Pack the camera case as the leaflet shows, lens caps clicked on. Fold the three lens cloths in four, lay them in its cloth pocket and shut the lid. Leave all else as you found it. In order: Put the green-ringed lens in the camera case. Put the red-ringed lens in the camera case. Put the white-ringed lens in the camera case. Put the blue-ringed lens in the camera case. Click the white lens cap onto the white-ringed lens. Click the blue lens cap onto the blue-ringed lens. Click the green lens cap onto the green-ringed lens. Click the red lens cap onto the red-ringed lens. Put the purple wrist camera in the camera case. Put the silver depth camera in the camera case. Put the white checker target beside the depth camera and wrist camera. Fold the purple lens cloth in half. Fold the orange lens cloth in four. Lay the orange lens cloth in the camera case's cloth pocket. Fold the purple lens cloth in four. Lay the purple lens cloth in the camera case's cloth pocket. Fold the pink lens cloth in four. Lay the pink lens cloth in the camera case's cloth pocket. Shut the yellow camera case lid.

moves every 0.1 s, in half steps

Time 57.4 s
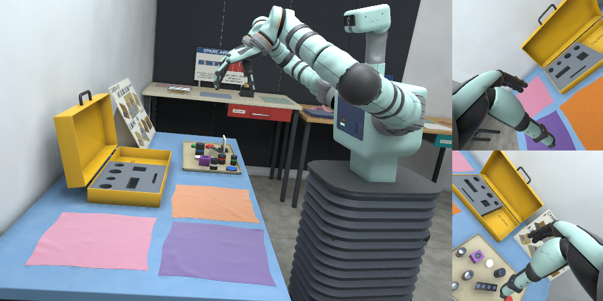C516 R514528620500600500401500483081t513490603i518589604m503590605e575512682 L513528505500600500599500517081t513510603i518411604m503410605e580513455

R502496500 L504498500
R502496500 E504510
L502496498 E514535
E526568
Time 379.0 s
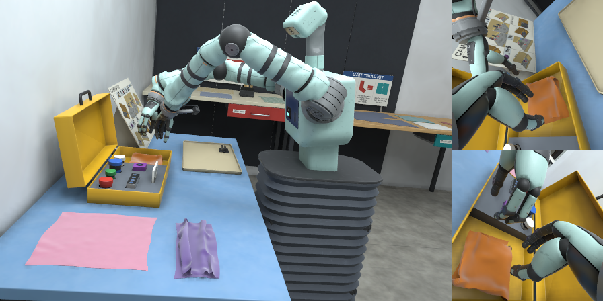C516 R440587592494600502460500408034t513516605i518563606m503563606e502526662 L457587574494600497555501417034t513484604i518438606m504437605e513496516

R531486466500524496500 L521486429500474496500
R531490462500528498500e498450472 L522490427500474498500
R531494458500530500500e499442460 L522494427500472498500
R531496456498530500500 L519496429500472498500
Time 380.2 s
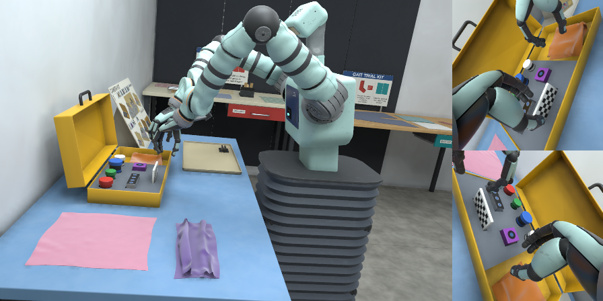C516 R458586565498600502414500448034t513516605i518563606m503563606e502503636 L467586529498600498592501462034t513484604i518438606m504437605e527487489

R532500452500530498500 L517498429500472498500e529514442
R532500452500530498500 L518500429500472500500e531518442
R532500452498530500500 L517500429500472500500e535522440
R532498452498530500500 L517498429500472500500e537526443
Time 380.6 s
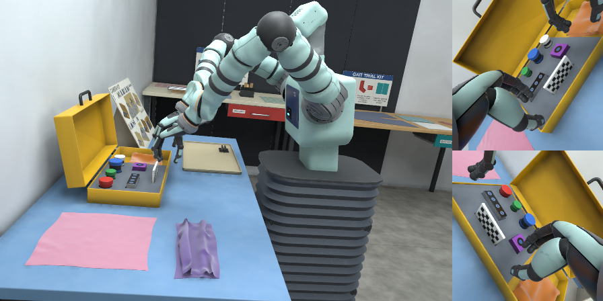C516 R464587554500600501405500470034t513516605i518563606m503563606e504502621 L471586512499600499598501482034t513484604i518438606m504437605e535490475

R533500456498530500500 L517500431502474498500e538530445
R527498462498526500500 L517498439500476498500e536526455
R523498468500520500500 L514498451500480500500e529522466
R518498477500516500500 L509498467500486500500e520520475
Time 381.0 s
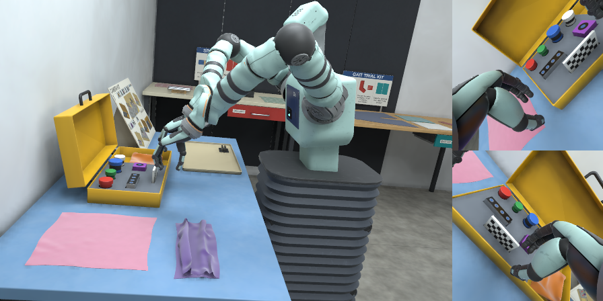C516 R470587544501600501401501489034t513516605i518563606m503563606e508502608 L474587498500600500600500501034t513484604i518438606m504437605e544496464

R513498487500512500500 L508498477500490500500
R508498495
L502496498
L502496502
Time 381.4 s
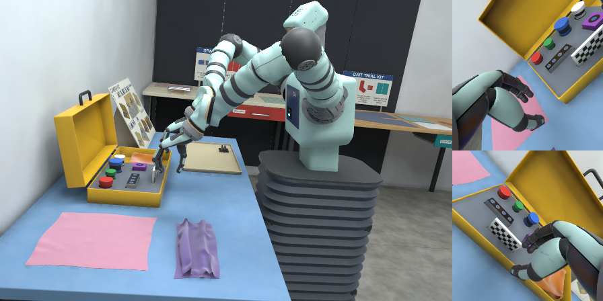C516 R472588542501600501400501495034t513516605i518563606m503563606e510502605 L475587495500600500600500505034t513484604i518438606m504437605e546498461

hold
hold
hold
R500496502
R500498504 L500496504
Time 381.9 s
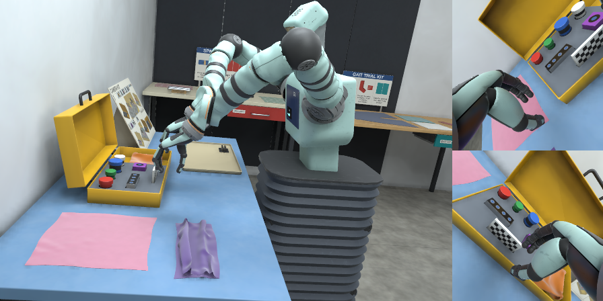C516 R471588542501600501400501495034t513516605i518563606m503563606e510502605 L475587495500600500600500505034t513484604i518438606m504437605e546498461

hold
hold
R502496502
hold
B499503500
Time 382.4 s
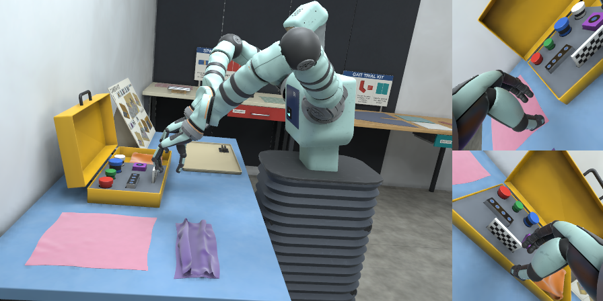C516 R471588542501600501400501495034t513516605i518563606m503563606e509503605 L474587495500600500600500505034t513484604i518438606m504437605e546498461

B497511501
B495523503
B492534505
B490544506
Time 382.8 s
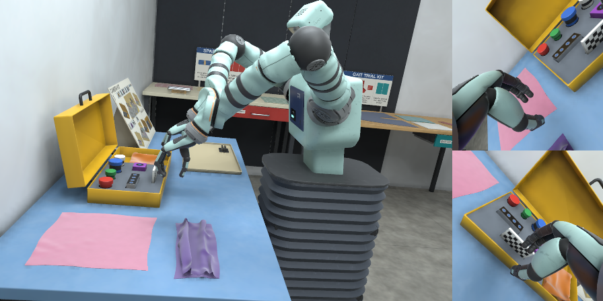C516 R475588530501600500400501493034t513516605i518563606m503563606e512503595 L479587483500600500600500506034t513484604i518438606m504437605e550498452

B488552507
B486557508
B486560509
B486560508
